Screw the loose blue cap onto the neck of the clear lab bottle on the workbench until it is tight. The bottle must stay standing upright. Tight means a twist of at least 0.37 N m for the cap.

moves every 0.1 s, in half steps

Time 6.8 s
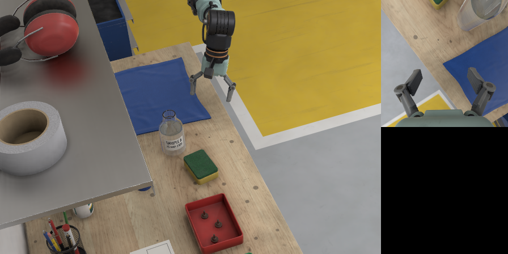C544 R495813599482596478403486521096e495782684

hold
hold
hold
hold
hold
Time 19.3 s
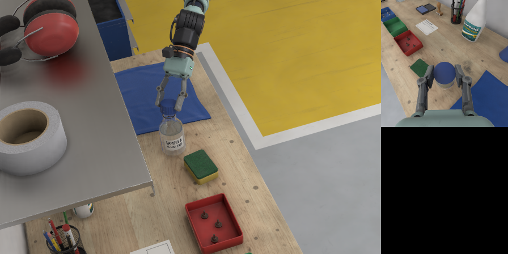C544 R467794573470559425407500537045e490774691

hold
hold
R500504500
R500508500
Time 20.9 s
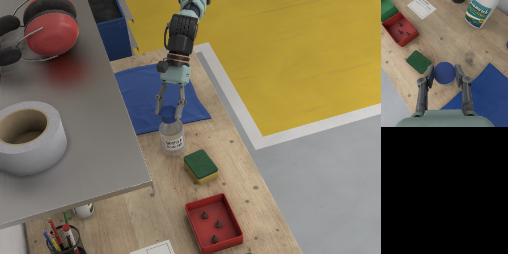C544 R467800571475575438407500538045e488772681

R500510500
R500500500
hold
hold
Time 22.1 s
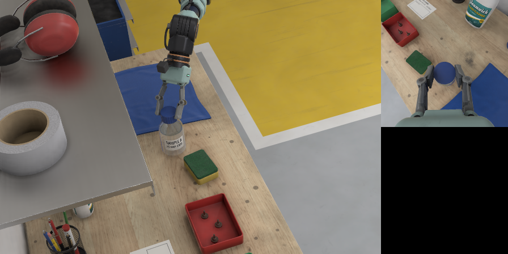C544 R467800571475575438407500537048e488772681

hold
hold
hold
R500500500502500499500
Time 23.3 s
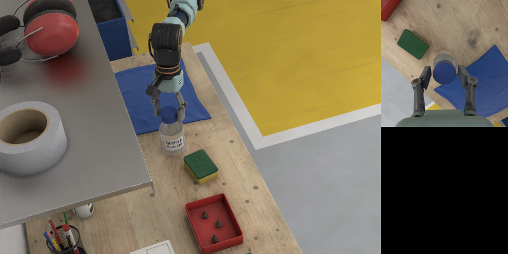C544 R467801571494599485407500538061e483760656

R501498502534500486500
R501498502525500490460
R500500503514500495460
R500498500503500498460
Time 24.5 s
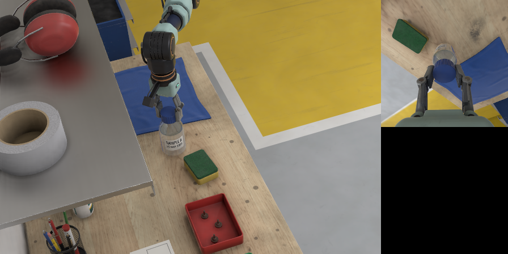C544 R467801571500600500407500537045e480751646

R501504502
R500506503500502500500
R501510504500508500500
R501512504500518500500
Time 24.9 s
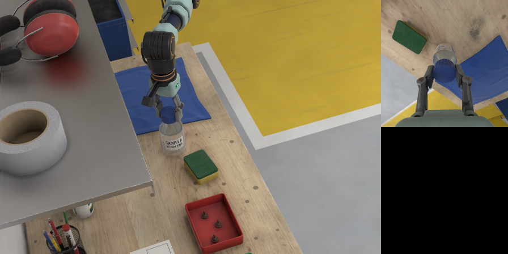C544 R467801571500600500409500541045e480751646

R501512504500532500500
R502512506500550500500
R502512506500570500500
R501512504502592499500
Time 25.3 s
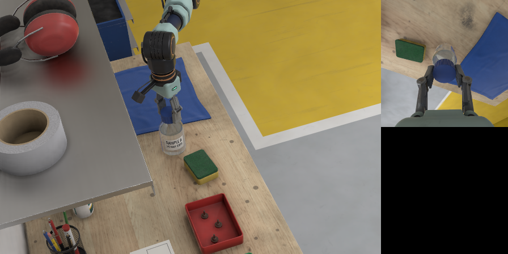C544 R467801571500600500435500576045e480752647

R501512504502606499500
R501512504500610500500
R499512506500608500500
R499512506502610499500
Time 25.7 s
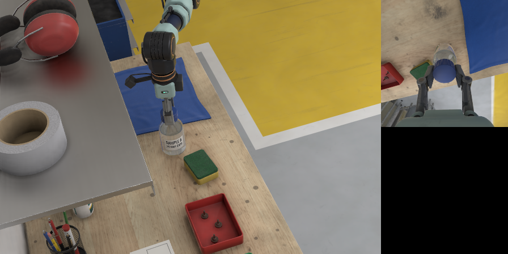C544 R467801571500600499510501600045e480752647

R499512506502610499500
R500512507502610499500
R500514507500612500500
R500514507502610499500
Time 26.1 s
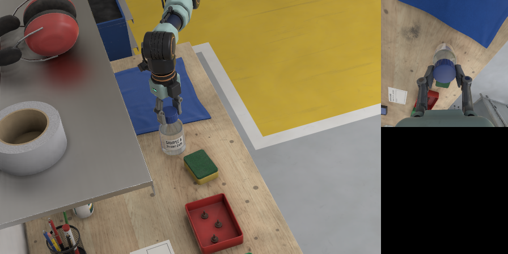C544 R467801571500600499579501561045e480752647

R500512507502608499500
R500512507502612499500
R500512507502610499500
R500514507502608499500
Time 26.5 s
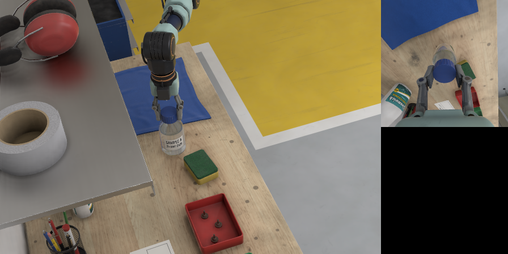C544 R467801571500600499599500485045e480752647

R500514507502610499500
R500512507502612499500
R501512509502610499500
R503512508502612499500
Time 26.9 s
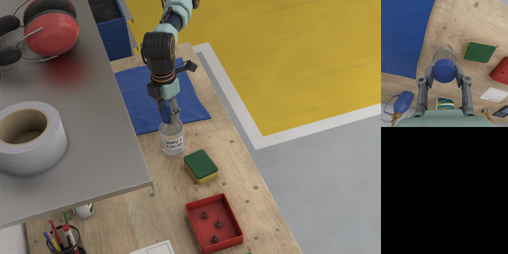C544 R466802571499600499564500423045e480752647

R503514508502610499500
R503514508502612499500
R503512508500610497500
R503512508500610497500
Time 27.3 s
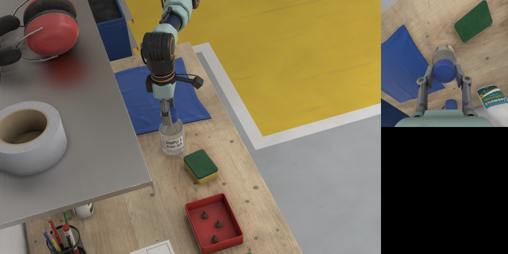C544 R466802571500600500479500402045e480752647

R505512507502610499500
R505512507502610499500
R505512507500610500500
R503514505500610500500
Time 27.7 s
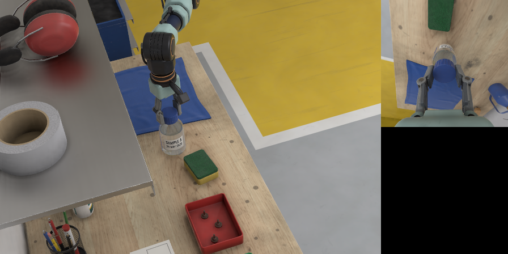C544 R467802571499600500414499448045e480752647

R503512505502600499500
R502512506500584500500
R503512505500558500500
R503512505500526500500
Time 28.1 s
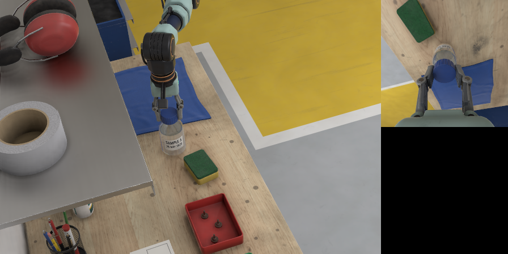C544 R467802571500600500400500498045e480752647

hold
hold
hold
R502506503500500500514
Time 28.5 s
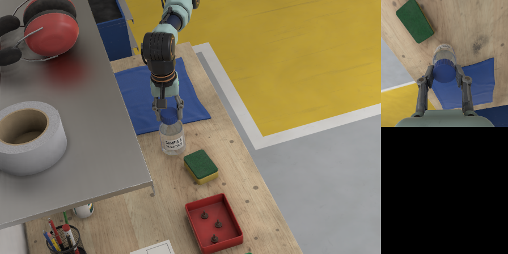C544 R467802572500600500400500499046e480752647

R501500502500498500512
R500488497500480500500
R499478496500458500500
R500474500500434500500
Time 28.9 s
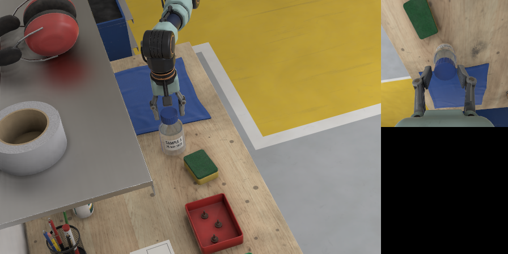C544 R467799572500600500403500477058e480751646

R500470500500414500500
R500474500500408500500
R500480500500404500500
R500490500500404500500
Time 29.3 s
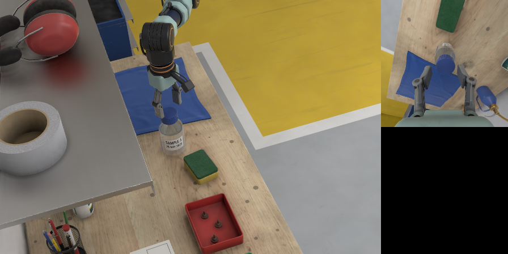C544 R467794572500600500440500420058e480751646

R500496500500402500473
R500500500501404502500
R500502500501404502500
R500500500500406500500
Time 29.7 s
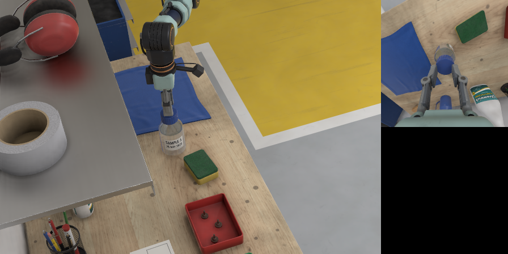C544 R467794571499600500509500400030e480751645

R498500501500404500500
R500500500500406500500
R500500500500412500500
R500500500500430500500
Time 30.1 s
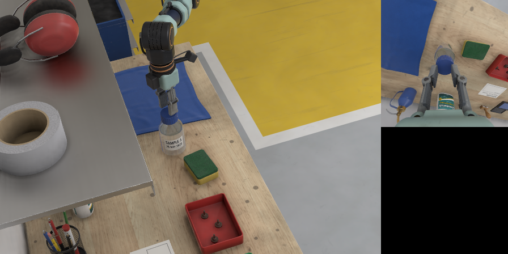C544 R467794572500600500569500427031e480751646

R500500500500450500500
R500500500500474500500
hold
hold
R500502500
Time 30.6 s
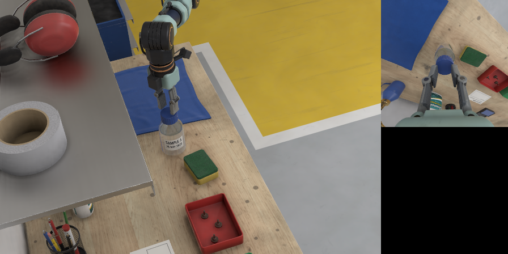C544 R467794572500600500580500440031e480751646

R501512502
R501520504
R500520507
R500516507
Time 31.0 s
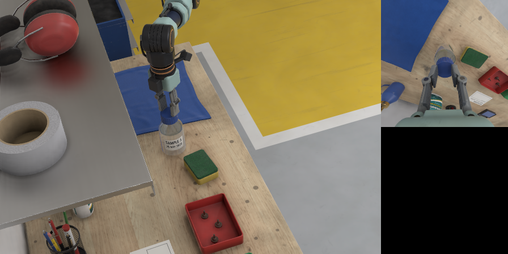C544 R467796572500600499580500439031e480752647

R500522507500506500500
R501528509502518499500
R501532509503534500500
R501536509503548500500
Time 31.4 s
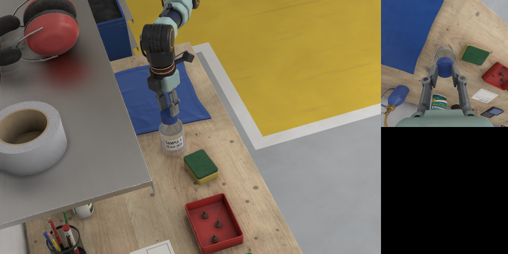C544 R467796572500600499571500429031e480752647

R500536510502556499500
R501538512502558499500
R499538513503558500500
R499538513503556500500
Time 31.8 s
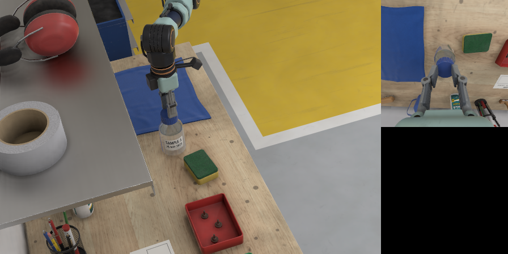C544 R467796572500600499537499407032e480752647

R499536513503556500500
R498538514503558500500
R498538514503558500500
R498538514502558499500
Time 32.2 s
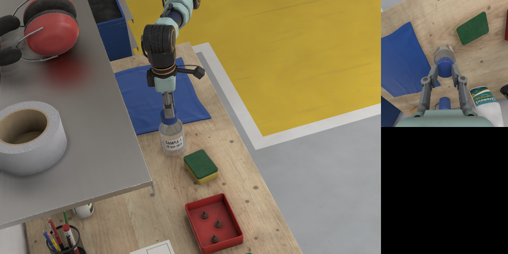C544 R468796572500600499496499400032e480752647

R496538515503556500500
R496538515503556500500
R496540515504558499500
R495540518504558499500
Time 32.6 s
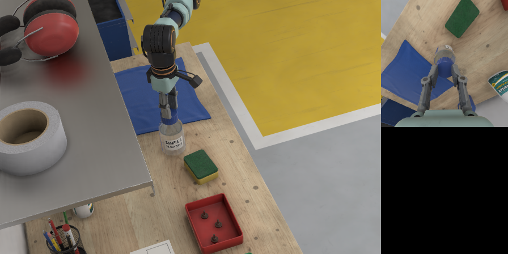C544 R468796571500600499456499410032e480752647

R497540520503558500500
R499540520504556499500
R501542519504544499500
R504542519504530499500
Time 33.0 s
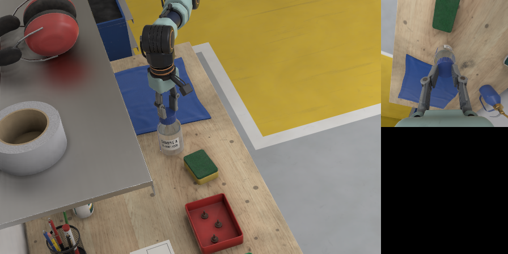C544 R466796571499600498426498432032e480752647

R504542519503522498500
R502504506500496500497
hold
hold
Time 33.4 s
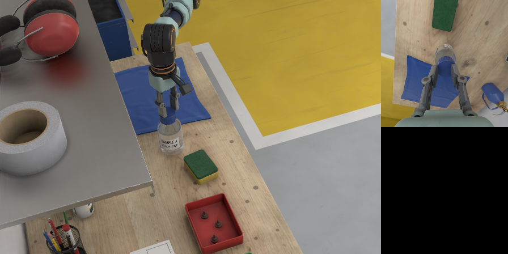C544 R467796572499600499425498433031e480752647

hold
R500504500
R500500500500500500515
R500488500497500500500
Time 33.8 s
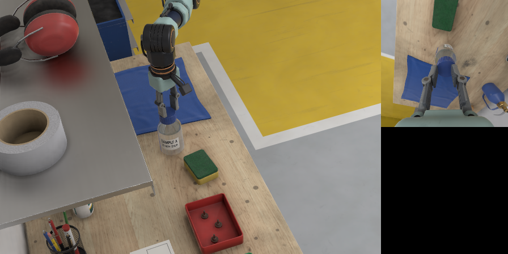C544 R467796572499600499425499433031e480752647

R501474502491500501540
R501464504478500503540
R501462509466500507540
R501466512459500507531
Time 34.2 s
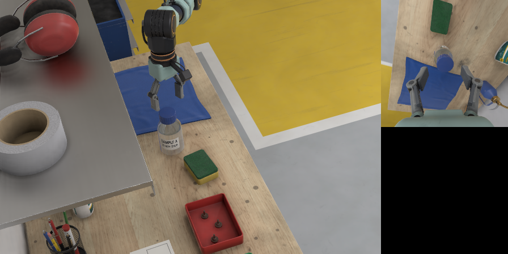C544 R467789573496599483426486435079e481758654

R504470512456500507500
R503472515454500508500
R504474519454502508500
R503472525457502508500
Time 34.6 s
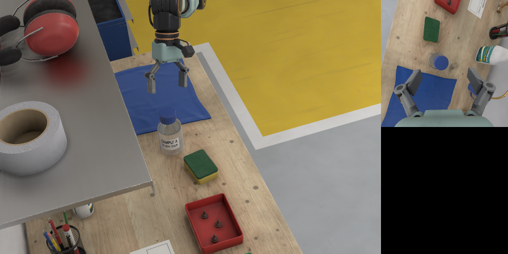C544 R467783576492589456427465442096e484768670

R505472528461500508500
R505478528475500506500
R504484524487500502500
R502494510
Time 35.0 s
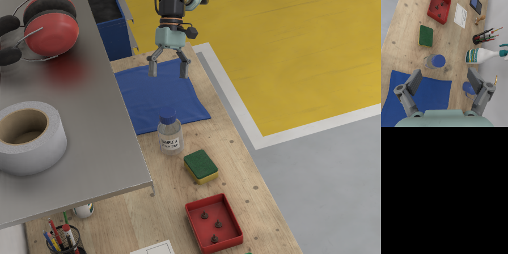C544 R469777582488576436429449452096e487773684

hold
hold
R500500500
hold
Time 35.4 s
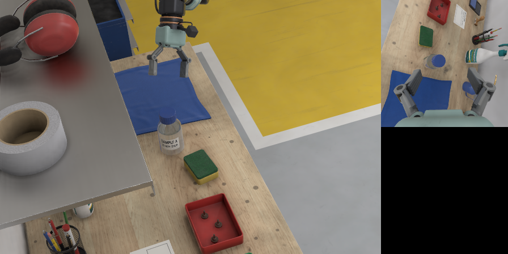C544 R469777582488576436429449453096e487773684

hold
hold
hold
hold
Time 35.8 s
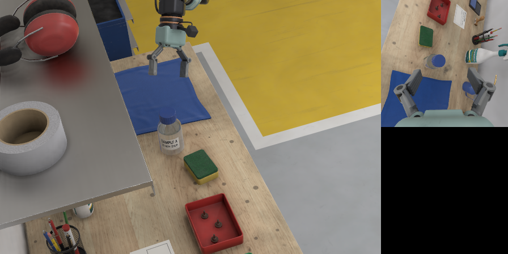C544 R469777582488576436429449453096e487773684

done
